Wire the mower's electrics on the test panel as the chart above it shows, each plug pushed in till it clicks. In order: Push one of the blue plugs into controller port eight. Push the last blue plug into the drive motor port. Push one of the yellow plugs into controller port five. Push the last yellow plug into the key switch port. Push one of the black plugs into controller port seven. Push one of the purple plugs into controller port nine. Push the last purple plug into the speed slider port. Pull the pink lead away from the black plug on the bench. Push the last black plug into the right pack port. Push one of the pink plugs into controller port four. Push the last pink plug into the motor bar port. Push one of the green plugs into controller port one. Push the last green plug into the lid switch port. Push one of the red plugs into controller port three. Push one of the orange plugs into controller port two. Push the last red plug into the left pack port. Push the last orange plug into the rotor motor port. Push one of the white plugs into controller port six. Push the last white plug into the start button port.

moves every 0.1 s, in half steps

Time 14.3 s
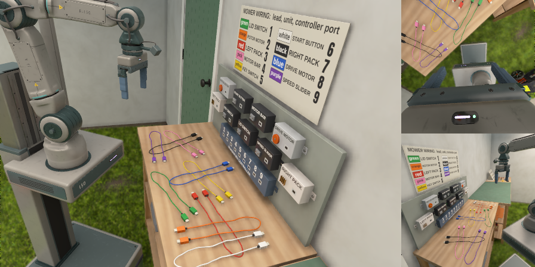C529 R448581458500600500467500406110e360524463

hold
B496500495
B487500481
B474501462
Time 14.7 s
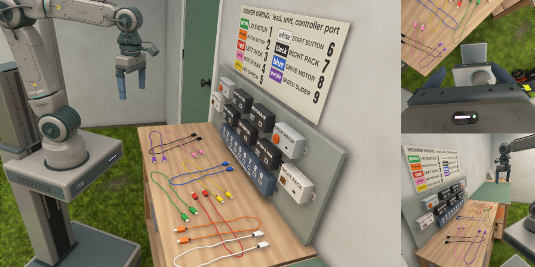C529 R445581457500600500464500407110e358524464

R496498499 B462502445
B455503435
B452503432
B454503436
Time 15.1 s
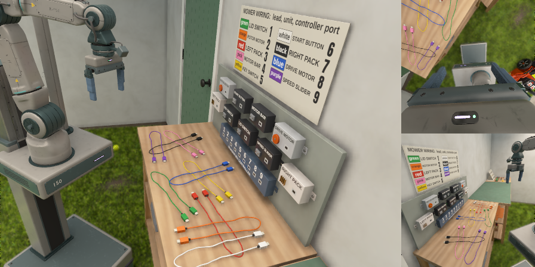C529 R425581449500600500448500415110e342524471

B461502446
B471501460
B484501479
B498500489
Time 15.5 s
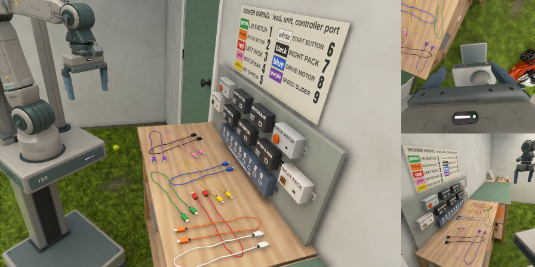C529 R413581447500600500439500421110e331524479

R503500501 B511500484
R504502498 B521500466
B529499446
B535498432
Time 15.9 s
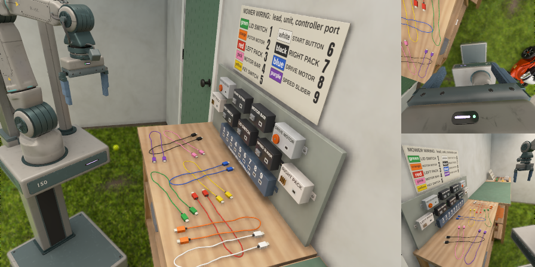C529 R416581434500600500431500427110e337524475

B539497426
R501500497 B540497427
B538498432
B532498442
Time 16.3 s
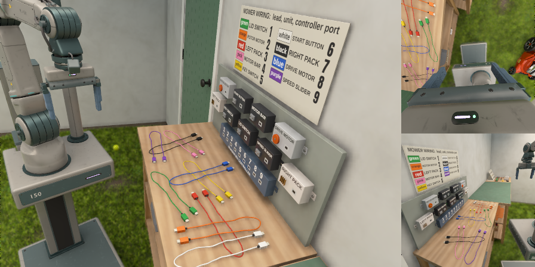C529 R417581408500600500418500442110e347524464

B525499455
B515499473
hold
R499498504 B501500507
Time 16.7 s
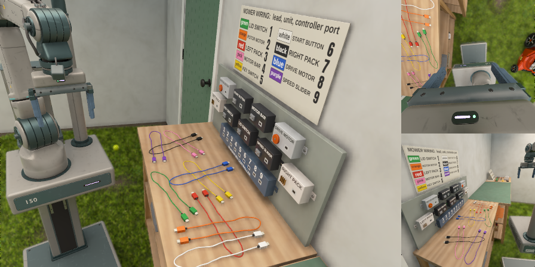C529 R416581399500600500415500448110e351524459

B502500516
B504500525
R501502499 B506500532
R501500501 B507500540
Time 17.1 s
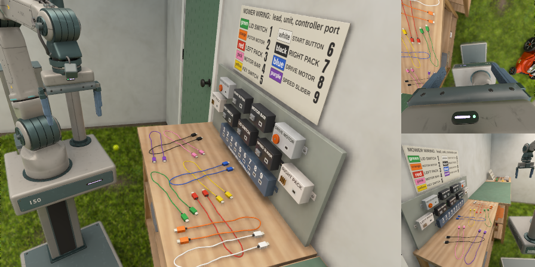C529 R420581402500600500418500443110e352524458

B508500547
B509500554
B511500561
B512501567
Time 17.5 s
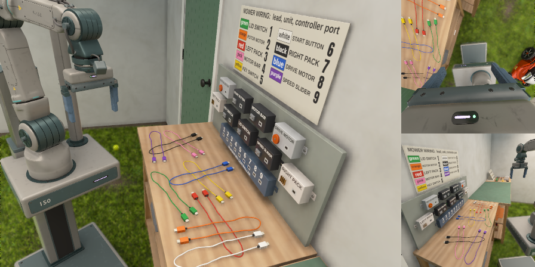C529 R432581410500600500429500430110e355524454

B513501573
R501500502 B513501577
B514501581
B515501585
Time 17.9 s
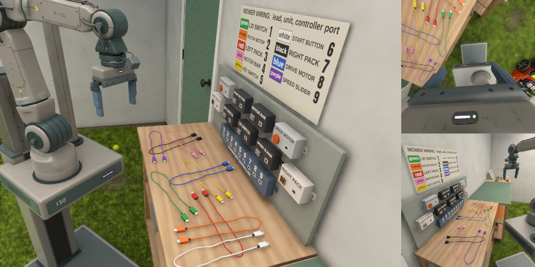C529 R444581424500600500445500416110e359524449

B516501588
B516501589
B516501590
B516501590
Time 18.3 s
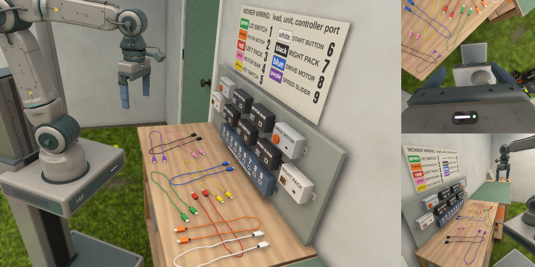C529 R453581439500600500465500406110e365524445

B515501589
B515501588
R498500500 B515501585
B515501582
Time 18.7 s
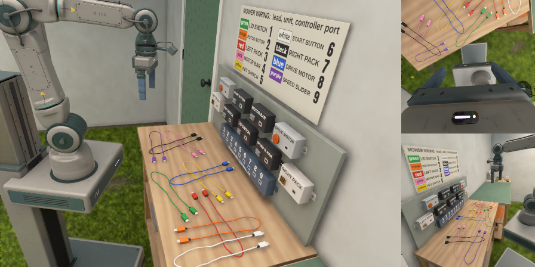C529 R459581461500600500492500400110e372524443

B514501577
B513501572
B511501566
B510501560
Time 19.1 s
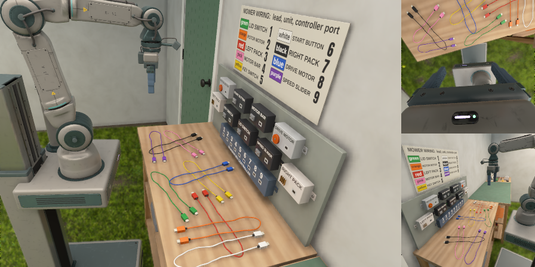C529 R460581477500600500512500401110e378524442

B509501553
R501500498 B509501545
B507501537
B505501529
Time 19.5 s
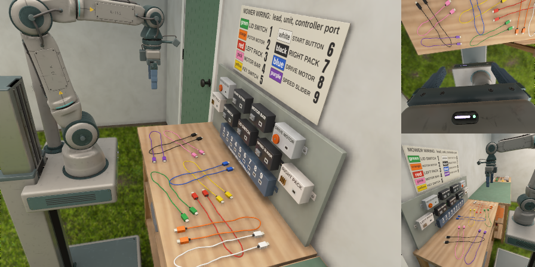C529 R459581487500600500524500403110e382524443

B504500521
B503500512
R503500499
hold
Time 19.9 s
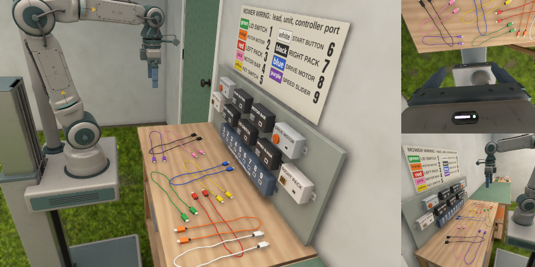C529 R459581490500600500527500404110e384524443

hold
hold
hold
R500504500
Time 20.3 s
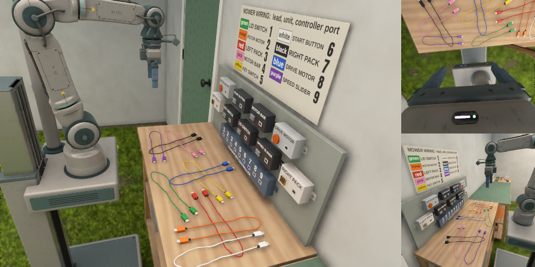C529 R459581490500600500527500404110e384524443

R500514500e500514500
R500526500e500528500
R500538500e500540500
R500548500e500542500
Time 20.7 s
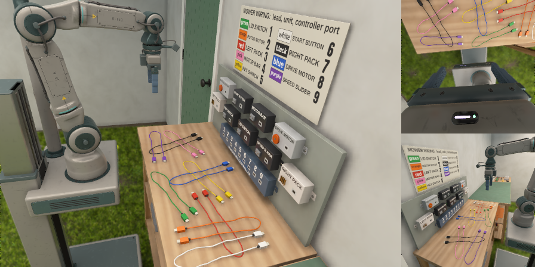C529 R459587490500600500527500404110e384528443

R500554500e500544500
R500550500e500544500
R500546500e500544500
R500544500e500544500
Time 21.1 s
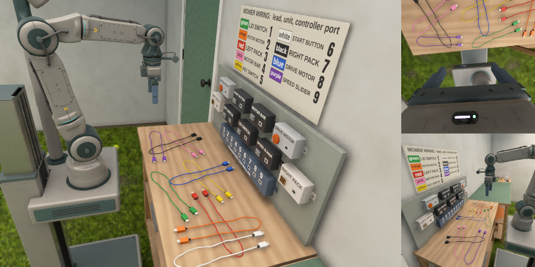C529 R459598490500600500527500404110e384537443

R500540500e500544500
R500540500e500544500
R500542500e500544500
R500544500e500544500
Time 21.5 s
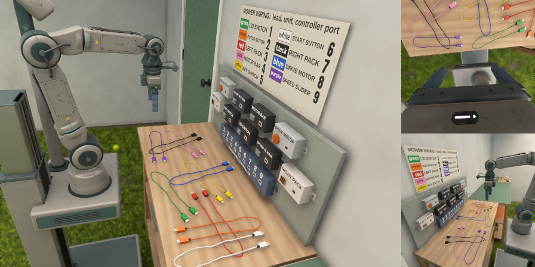C529 R459606490500600500527500404110e384546443

R500544500e500544500
R500544500e500544500
R500544500e500544500
R500542500e500544500
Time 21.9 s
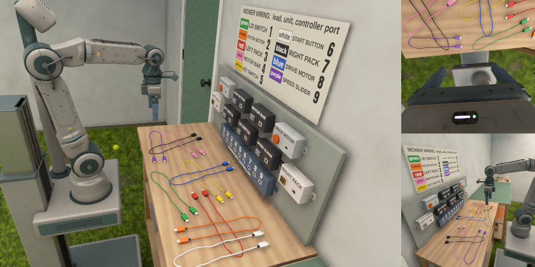C529 R459614490500600500527500404110e384555443

R500542500e500544500
R500538500e500544500
R500530500e500542500
R500516500e500526500
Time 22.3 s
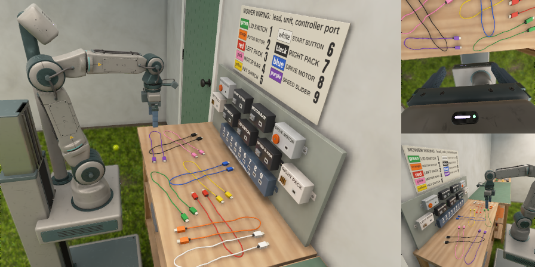C529 R458623490500600500527500404110e384564443

hold
R501500498
hold
hold
hold
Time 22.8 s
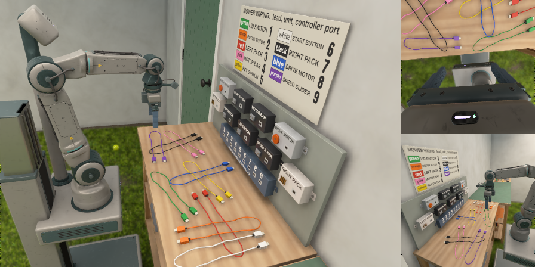C529 R459623490500600500527500404110e384565443

E492490
E473465
E450436
E433415
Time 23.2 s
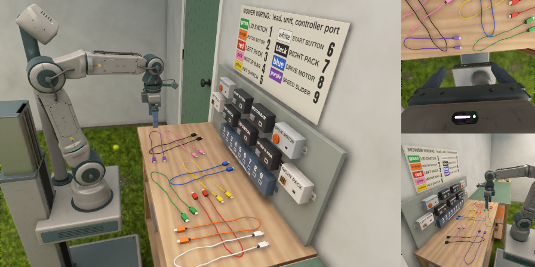C529 R459623490500600500527500404110e384565443

E434415
E451438
hold
hold
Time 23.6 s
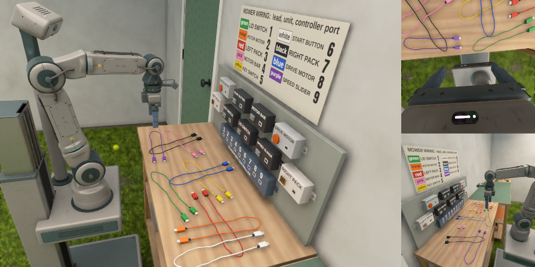C529 R459623490500600500527500404110e384565443

hold
hold
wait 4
R506500497502498500500
R518500490504496501500
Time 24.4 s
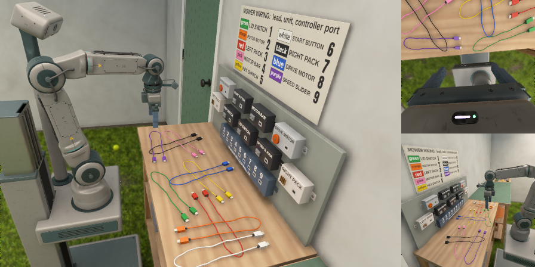C529 R459623489500600500527500404110e384565443

R529500482506494501500e504498515
R536500475506492499500e505498521
R545498466508492499500e507498521
R553498457510490497500e513496520
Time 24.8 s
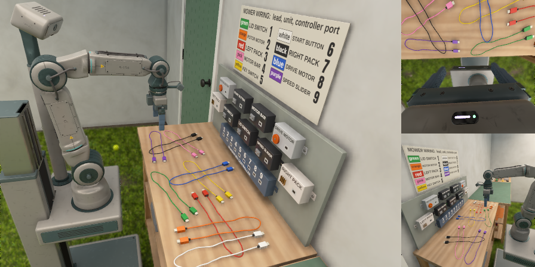C529 R466623485500600505532505405110e385565446

R560498446511488495500e515496520
R562498436511488491500e517496521
R563496424512488490500e522498519
R563496414510488487500e524498516
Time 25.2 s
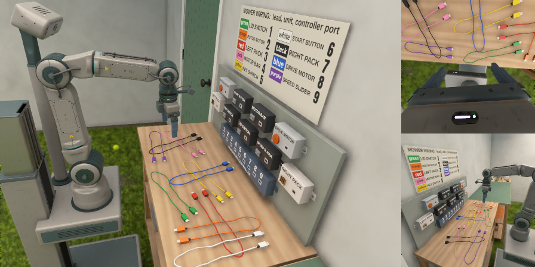C529 R479622472504599514541511409110e389564450

R558496405508486485500e527498512
R552496400506486483500e527498510
R545496395504488482500e525498506
R539496394503490482500e526498502
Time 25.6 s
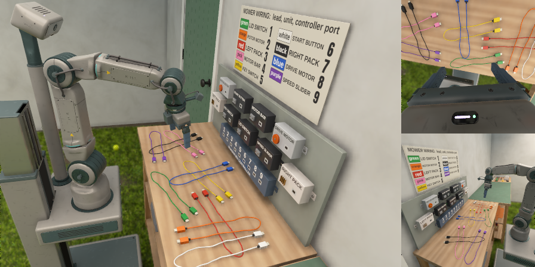C529 R489621452513597520550511414110e395564452

R531496395501492482500e522498499
R522498402498492484500e519500497
R514496413498492484500e517500496
R509496424498494488500
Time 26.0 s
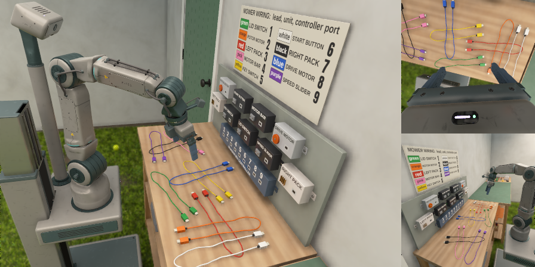C529 R494620434522595521556505417110e399564452

R504498440497496490500
R502498458497498494500
R501498476
R501500492498500498500
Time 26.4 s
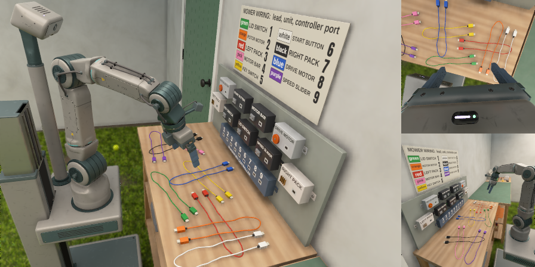C529 R495620422527594520558501419110e401564451

hold
hold
R500500500
hold
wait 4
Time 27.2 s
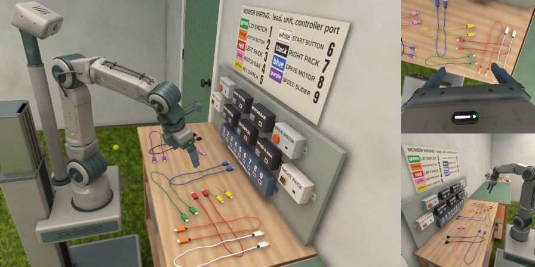C529 R495620422528594520558500419110e401564451

R513508524503500496460
R529516553507500491460
R545528585510500487460
R555534601510500487460
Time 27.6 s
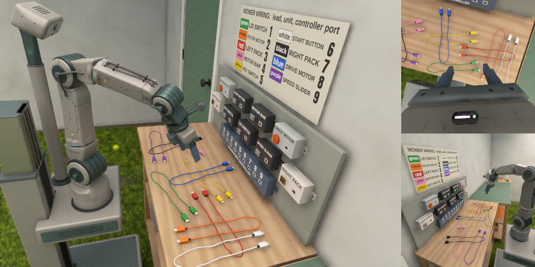C529 R500623431533591524558500419059e400564451

R559540611510500487500
R560542616508500487500
R560546616508500487500
R561546614508500487500
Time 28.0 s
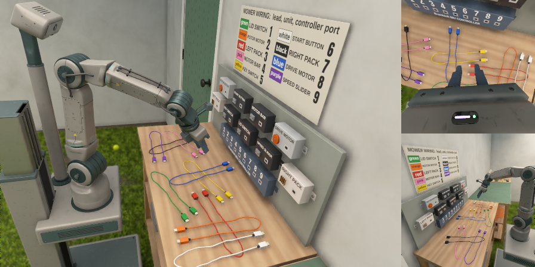C529 R513632455540587529558500419030e404564452

R561550612510502487500
R559552611510502487500
R559556611508500487500
R558560607508500487500
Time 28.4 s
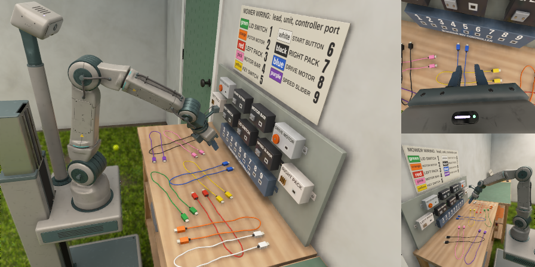C529 R525642477548581534558500418030e414565452

R555568601508500487500
R548572590508500489500
R533568565507500491500
R519558537e552518487
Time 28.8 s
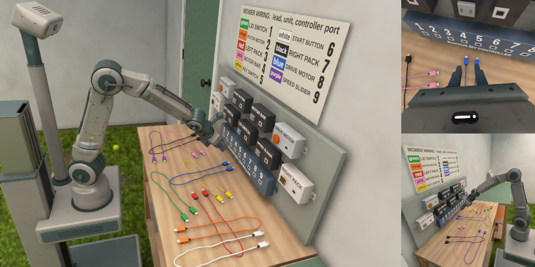C529 R534656496553576538558500419030e429568453

R508534513503500496500e528510486
R504512501
R500500500
R500500500
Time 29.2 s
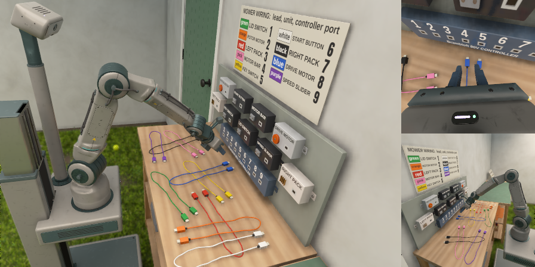C529 R535660497554574539558500419030e433570451

hold
hold
hold
R514512514500502500500
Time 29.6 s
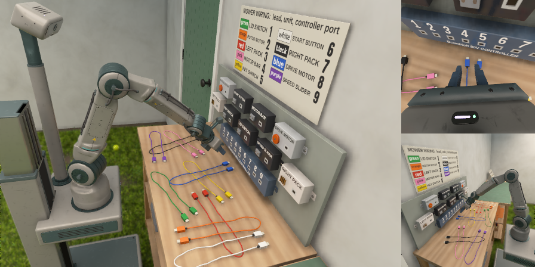C529 R536661497554574539558500418030e433570451

R529526526500504500500
R539548538500506500500
R540560534500510500500
R531572527500510500500
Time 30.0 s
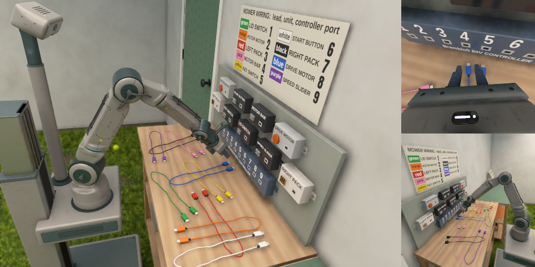C529 R543671504556575536554501416030e443574455

R520576517498508498500
R509564507
R502546502500502500500
R500524500
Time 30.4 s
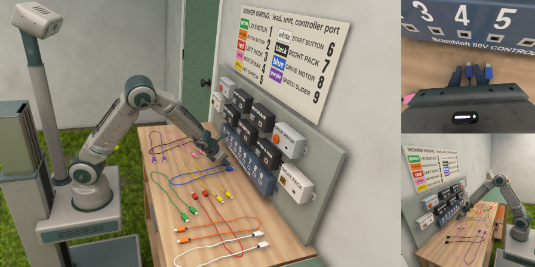C529 R545683506557574534551500414030e453580455

R500508498
hold
hold
hold
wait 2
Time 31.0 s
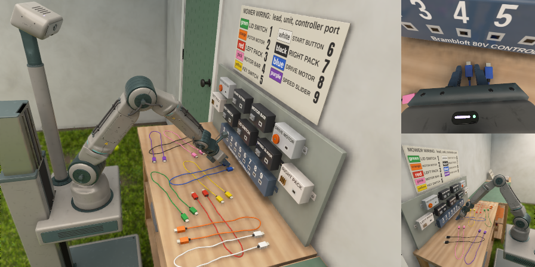C529 R545683506557574534551500414030e454581455

R500502498500500500470
hold
hold
hold
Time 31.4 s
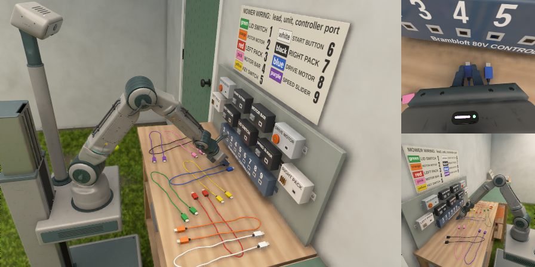C529 R545683506557574535551500414017e454581454

R498490500
R494470497
R481440489500502500500
R461416476500504500500
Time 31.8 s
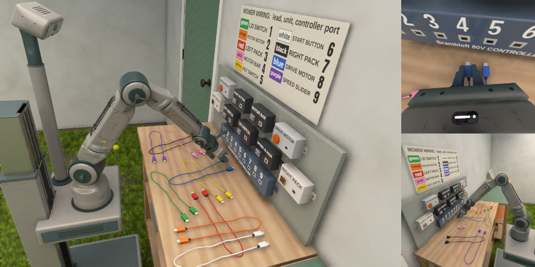C529 R544677505558574534551500414017e449577456

R442410455500506500500
R431422432500510500500
R436442406500514500500
R447458388500514500500
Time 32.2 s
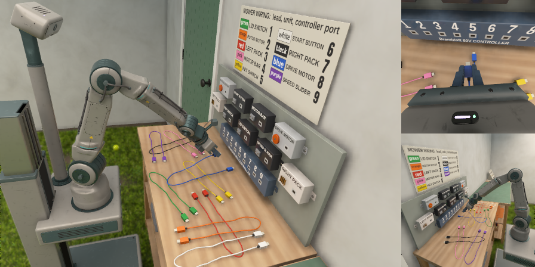C529 R530660489561574529544500410017e427568453

R471478375500516502500
R502494369500516502500
R539510380500516502500
R574522401500516500500
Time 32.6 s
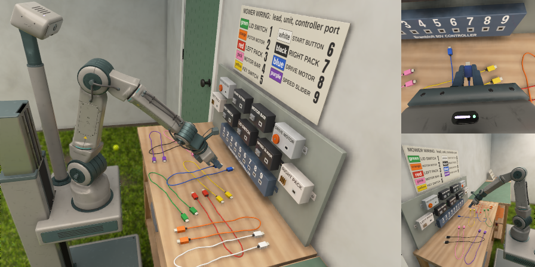C529 R532659464563574523534501406017e421566448

R600528433498514500500e592528481
R615530470e604536494
R605524497498504498500e594538507
R585520510
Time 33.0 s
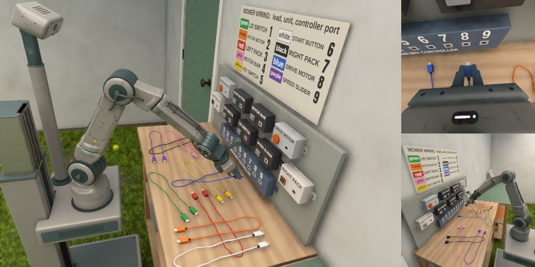C529 R554665458564575519529500404017e440573446

R553510513500502498500
R525504510
R506498503
hold
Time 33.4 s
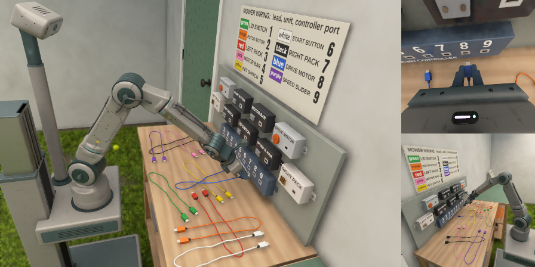C529 R559666460564574519528500404017e446576448

hold
R500500500
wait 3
R502498502
R503496505
R505494507
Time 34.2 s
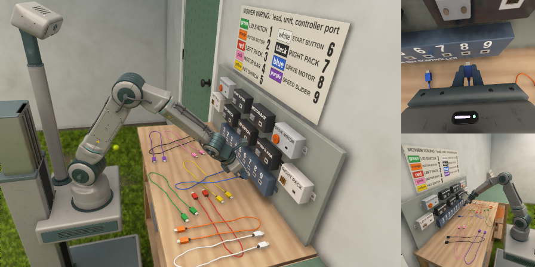C529 R559665460564574519528500404017e446576448

R507494507
R509494507
R509496505
R508500503
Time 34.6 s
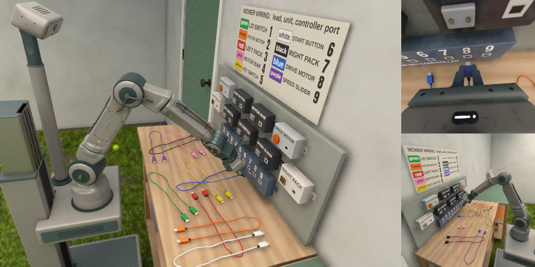C529 R560664461564574519528500404017e447576450

R506502501
R506502501
R506502503
R506502501
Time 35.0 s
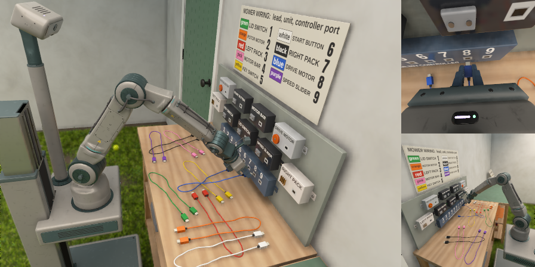C529 R562665462564574519528500404017e448577450

R506500501
R506500501
R506500503
R504502503
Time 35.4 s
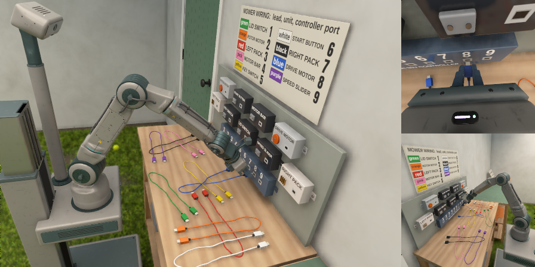C529 R563665462564574519528500404017e449577450

R504502503
R504502503
R506502501
R504502501
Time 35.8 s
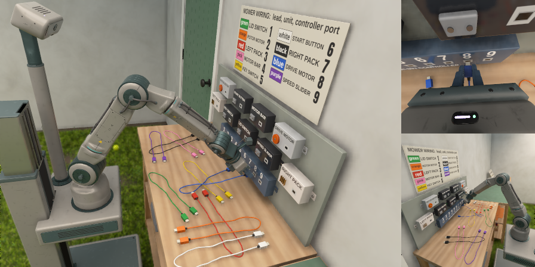C529 R564665462564574519528500404017e450578450

R504500501
hold
hold
hold
R502500500
